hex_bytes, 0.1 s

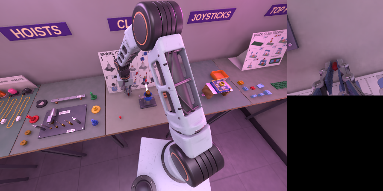R -116 646 460, 0 100 0, -98 0 -21, 12. Camera 1519, 0 83 56, 100 0 0

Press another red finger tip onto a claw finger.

8077FB7AC7F080D7FFFFF
